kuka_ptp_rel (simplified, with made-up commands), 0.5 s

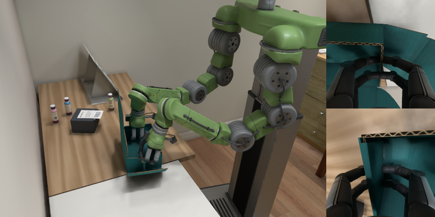R joints -20 -1 59 51 111 141 52, 526 -97 24, 6 -22 -97, 3 98 -22, 6, tips 18 -12 129, 18 9 126, -18 10 126, -18 -12 129. L joints -12 -19 56 84 134 122 59, 526 123 53, 39 -1 -92, 0 100 -1, 0, tips 18 8 129, 18 -6 130, -18 -6 127, -18 5 127. Torso joints 663. Base. Camera 672 935 773, -23 -84 -50, -97 25 2

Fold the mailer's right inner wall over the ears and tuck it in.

R: GRIP(9.3)
R: SET_thumb({thumb_x -0.3, thumb_y -11.7, thumb_z 6.4})
R: SET_index({index_x 0.0, index_y 11.1, index_z 4.3})
R: SET_middle({middle_x 0.0, middle_y 12.2, middle_z 5.4})
R: SET_ring({ring_x 0.0, ring_y -15.9, ring_z 9.1})
L: SET_middle({middle_x 0.0, middle_y 0.1, middle_z 0.1})
L: SET_ring({ring_x 0.0, ring_y 1.5, ring_z -0.2})
